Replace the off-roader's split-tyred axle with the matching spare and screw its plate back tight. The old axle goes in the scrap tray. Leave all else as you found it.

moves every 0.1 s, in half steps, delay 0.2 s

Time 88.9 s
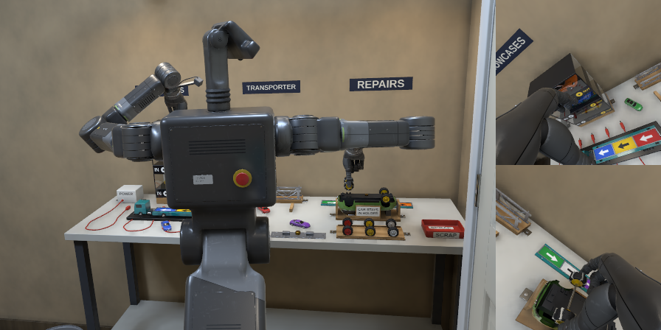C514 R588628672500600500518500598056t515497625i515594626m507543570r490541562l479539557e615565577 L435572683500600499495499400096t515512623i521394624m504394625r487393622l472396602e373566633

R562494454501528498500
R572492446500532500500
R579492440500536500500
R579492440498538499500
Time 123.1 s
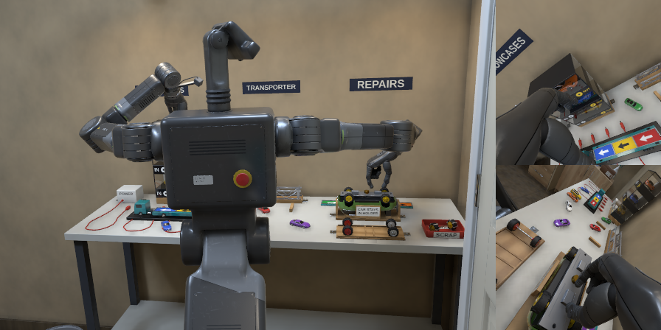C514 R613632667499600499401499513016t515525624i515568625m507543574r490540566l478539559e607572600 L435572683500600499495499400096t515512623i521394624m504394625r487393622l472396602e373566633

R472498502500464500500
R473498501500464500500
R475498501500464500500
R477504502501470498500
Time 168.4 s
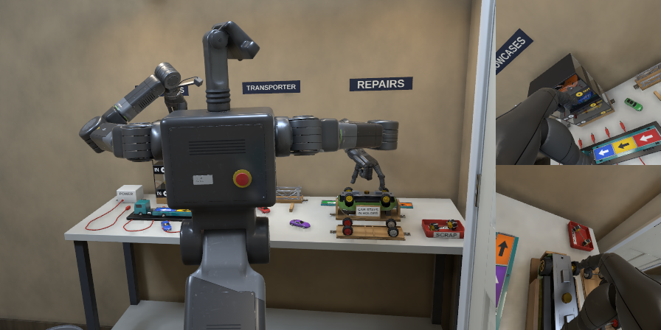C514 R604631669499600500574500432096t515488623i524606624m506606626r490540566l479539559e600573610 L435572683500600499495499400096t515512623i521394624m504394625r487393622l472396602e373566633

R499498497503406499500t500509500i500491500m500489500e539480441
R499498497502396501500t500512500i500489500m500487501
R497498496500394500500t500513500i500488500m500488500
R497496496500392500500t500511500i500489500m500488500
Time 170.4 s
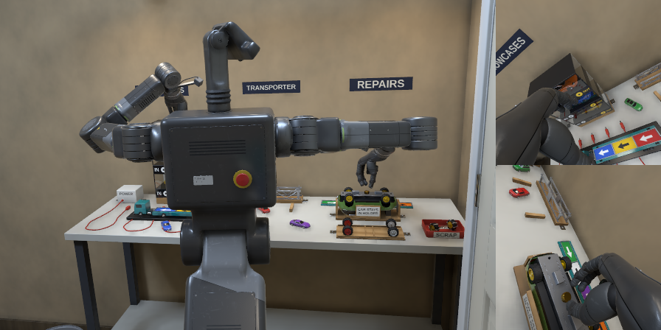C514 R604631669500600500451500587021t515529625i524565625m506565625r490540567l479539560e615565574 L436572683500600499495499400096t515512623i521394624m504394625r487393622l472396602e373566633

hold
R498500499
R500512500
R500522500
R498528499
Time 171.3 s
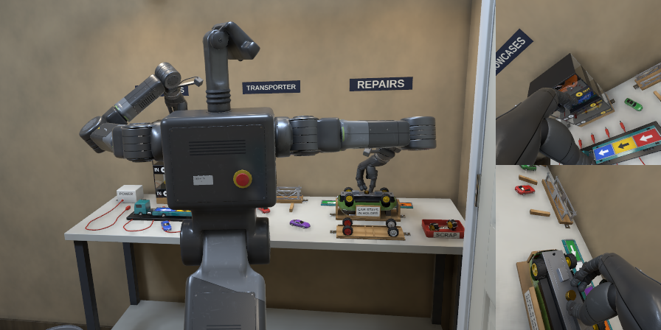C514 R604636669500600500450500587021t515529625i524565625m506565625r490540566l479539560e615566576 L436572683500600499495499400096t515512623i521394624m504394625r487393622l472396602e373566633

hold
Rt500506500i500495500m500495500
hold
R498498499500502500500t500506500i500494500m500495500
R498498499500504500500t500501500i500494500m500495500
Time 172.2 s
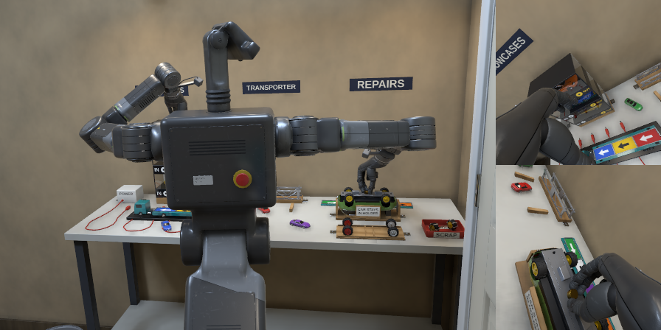C514 R604637669500600499456500590010t515534624i524560625m506558625r490540565l478539559e615566575 L435572683500600499495499400096t515512623i521394624m504394625r487393622l472396602e373566633

R496498500500552500500i498489496r500500497l501501498
R496498500500560500500t504521492l501500498
R496496500500566500500r500500497l500500498
R496496500500568500500t505521492r500500497l500500498
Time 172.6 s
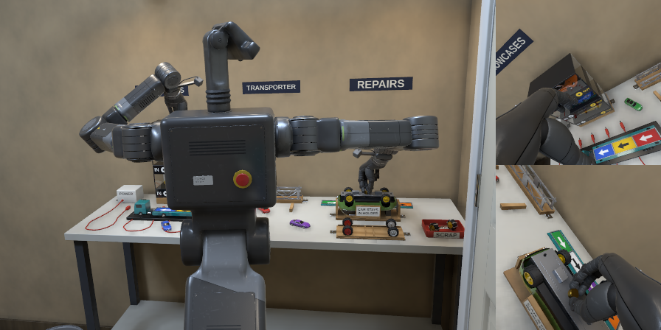C514 R604637669500600499487501599008t514535624i524560625m505557624r490540561l479540556e616565572 L436572683500600499495499400096t515512623i521394624m504394625r487393622l472396602e373566633

R496496503500570500500
R496496503501570498500r500501498l500501498
R496496503501570498500
R496496503500570500500
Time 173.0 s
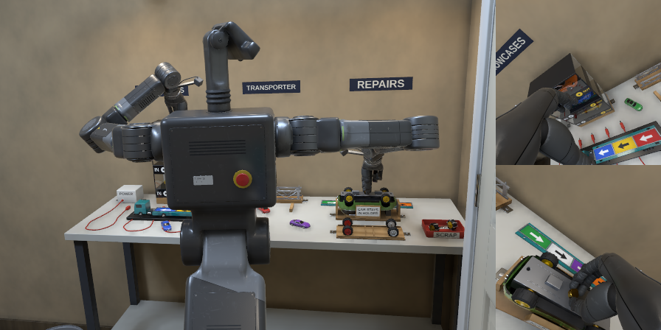C514 R604637669500600499533501594008t513535624i524559625m505557624r490540558l479540553e615565573 L435572683500600499495499400096t515512623i521394624m504394625r487393622l472396602e373566633

R498496504500572500500t507521492r500501499l500501498e493508543
R499498502500572500500
R497498501500570500500
R497498501498570499500t509521492r499501499
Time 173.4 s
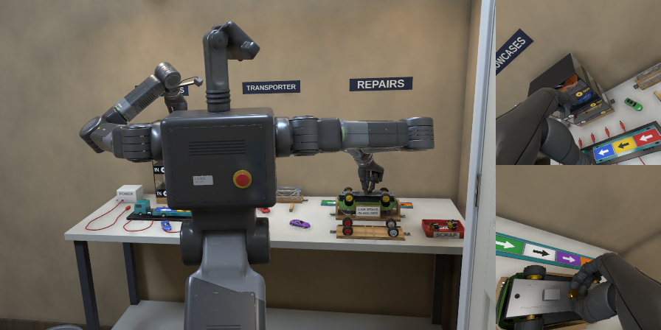C514 R604637669499600500572500569008t512535624i524559625m505557624r490541557l478541551e614567580 L435572683500600499495499400096t515512623i521394624m504394625r487393622l472396602e373566633

R499498502498570499500e481506564
R499498502498570499500
R498498499500478500500
Rt512522492i497490496m500493497r500501499
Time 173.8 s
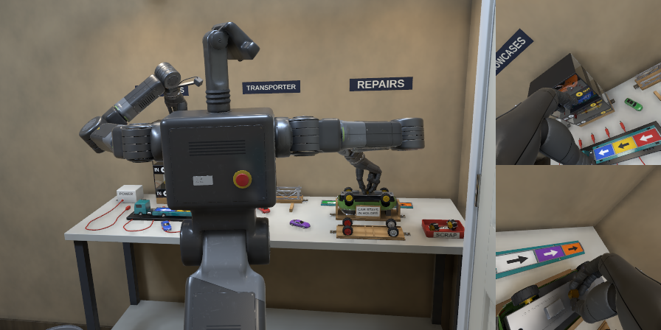C514 R604637669500600500594500535008t511535624i524558625m506558624r490542556l478542551e612569588 L435572683500600500495500400096t515512623i521394624m504394625r487393622l472396602e373567634

hold
hold
hold
Rt505512496i499493497m500496498
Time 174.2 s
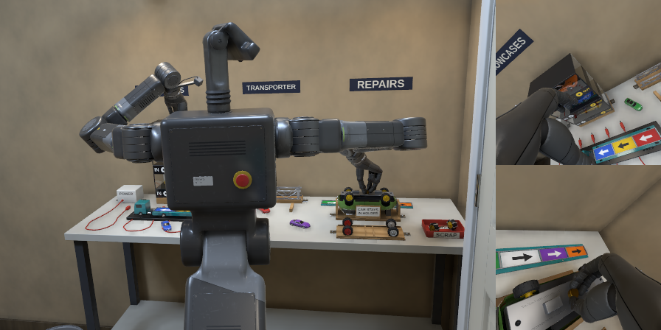C514 R604637669500600501587500549008t514536624i524560625m506558624r490543556l478542551e613568586 L436572682500600500495500400096t515512623i521394624m504394625r487393622l472396602e373567634

Rt500501500i500499500m500499500
Rt500499500i500501500m500501500
Rt500499500i500502500m500502500
Rt501498500i500502500m500502500
Rt501498500i500503500m500503500
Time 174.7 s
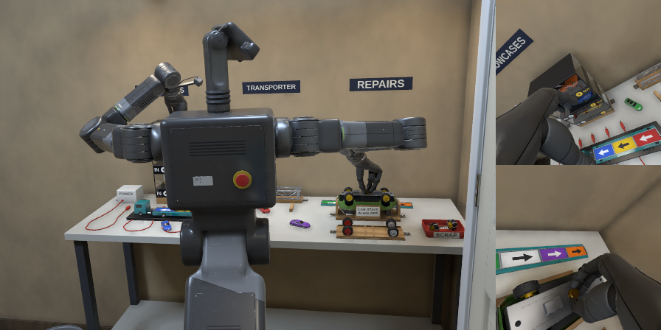C514 R604637669500600500587500549011t513534624i524562625m506559624r490543556l478542551e613568586 L435572683500600499495499400096t515512623i521394624m504394625r487393622l472396602e373567634

Rt502493500i500505500m500507500r500499502l500499501
Rt502493500i500504500m501508501r500498506l501498505
Rt502495500m501505501r500499505l500499504
Rt501499500m501503501r500499503l501499506
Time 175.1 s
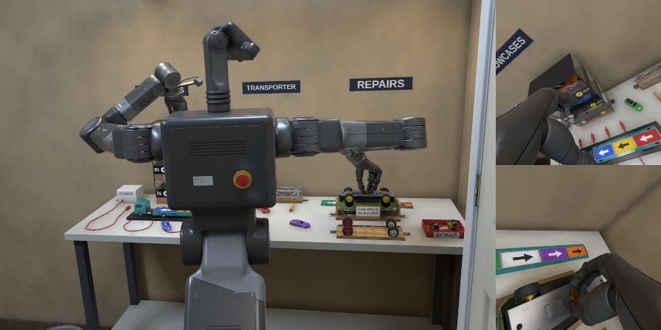C514 R603637669500600500587500549023t514528624i524566625m506565624r490541558l478540552e613568586 L435572683500600499495499400096t515512623i521394624m504394625r487393622l472396602e373567634

Rr500500502
Rm499500500r500500502l501499504
R499490497m500499500r500500502l500500502
R499474497m500499500r500500502
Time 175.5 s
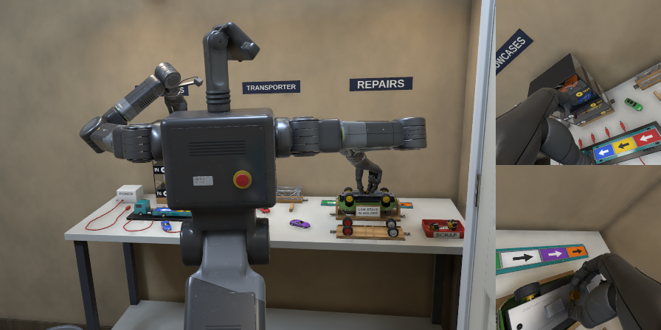C514 R603637669500600500587500549026t515526624i524567625m507567625r490541562l479539558e613568586 L435572683500600499495499400096t515512623i521394624m504394625r487393622l472396602e373567634

R499452497r500500502
R496430494r500500502
R495418487
R493414477r500499501
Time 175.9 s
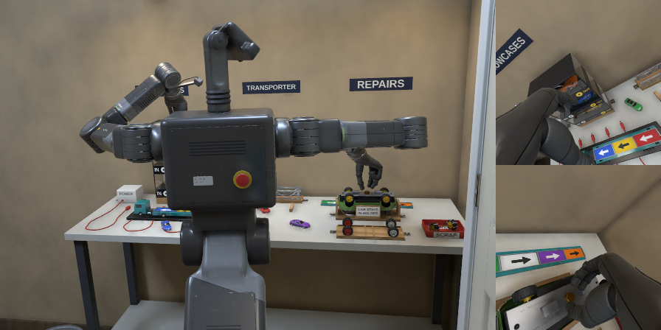C514 R604631669500600500587500549025t515526624i524567625m507567625r490541565l478539559e613567585 L435572683500600499495499400096t515512623i521394624m504394625r487393622l472396602e373567634

R490416464
R488418455
R489428453
R490442460
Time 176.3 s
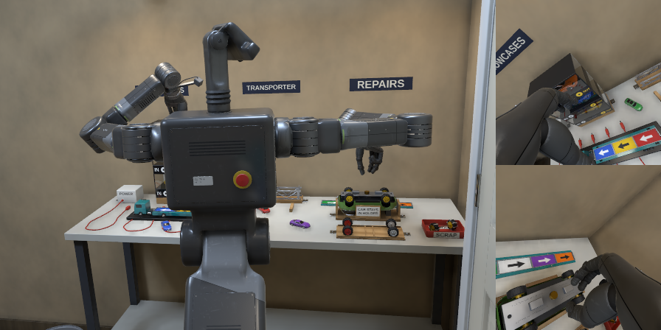C514 R602613663500600501587500549025t515526624i524567625m507566625r490540566l478539559e615563578 L435572683500600499495499400096t515512623i521394624m504394625r487393622l472396602e373567634

R492458470
hold
hold
hold
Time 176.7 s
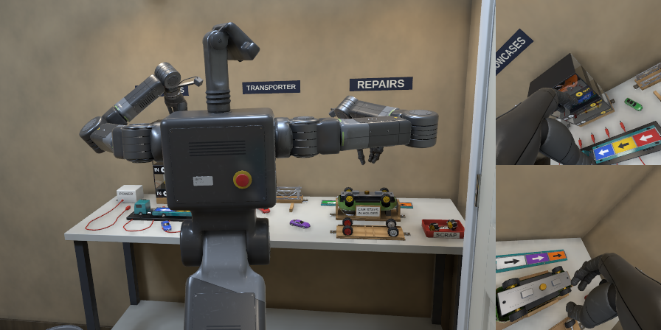C514 R601605657500600501587500549025t515526624i524567625m507566625r490540566l478539559e615562574 L435572683500600499495499400096t515512623i521394624m504394625r487393622l472396602e373567634

R498498499
hold
hold
hold
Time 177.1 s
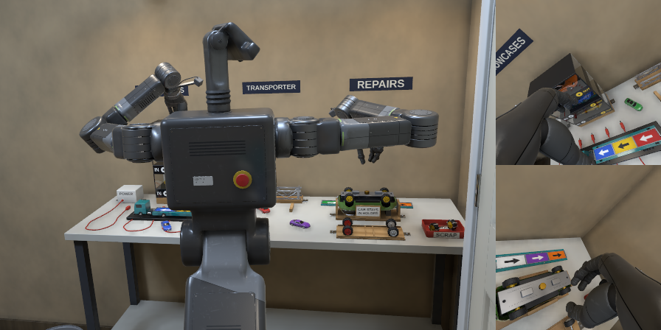C514 R601605657500600500587500549025t515526624i524567625m507566625r490540566l478539559e615562574 L435572683500600499495499400096t515512623i521394624m504394625r487393622l472396602e373567634

hold
hold
hold
hold
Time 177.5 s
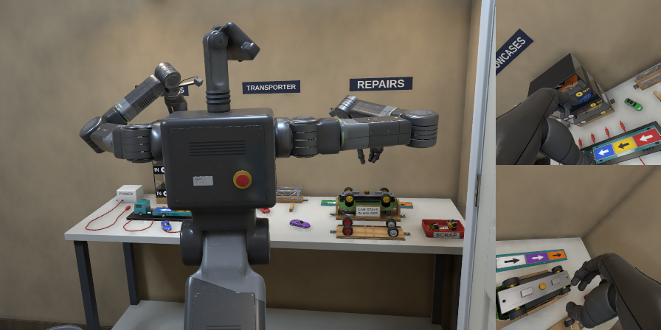C514 R601605657500600500587500549025t515526624i524567625m507566625r490540566l478539559e615562574 L435572683500600499495499400096t515512623i521394624m504394625r487393622l472396602e373567634

hold
hold
hold
hold
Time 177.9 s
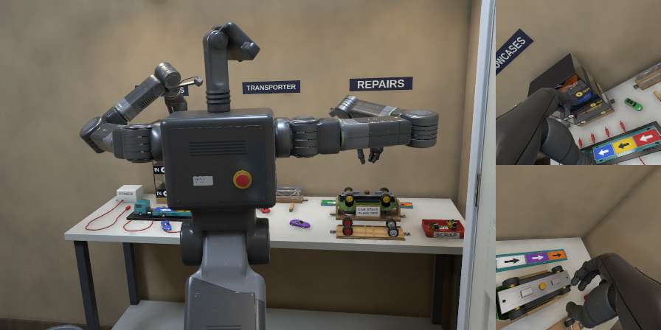C514 R601605657500600500587500549025t515526624i524567625m507566625r490540566l478539559e615562574 L435572683500600499495499400096t515512623i521394624m504394625r487393622l472396602e373567634

done
